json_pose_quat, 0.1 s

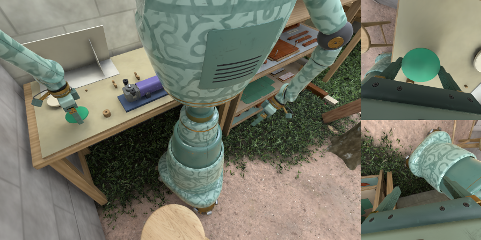R -23 -343 644, 11 44 -89, -53 78 32, 110. L 147 504 838, 0 0 -100, 96 28 0, 89. Base. Camera -481 254 1408, 60 -21 -77, -34 -94 -1
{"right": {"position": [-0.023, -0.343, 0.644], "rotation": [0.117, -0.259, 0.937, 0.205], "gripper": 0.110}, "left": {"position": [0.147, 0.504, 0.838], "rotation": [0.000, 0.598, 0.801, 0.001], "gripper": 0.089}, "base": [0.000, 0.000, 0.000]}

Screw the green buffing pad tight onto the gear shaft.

{"left": {"position": [0.156, 0.478, 0.860], "rotation": [0.000, 0.530, 0.848, 0.001], "gripper": 0.083}}
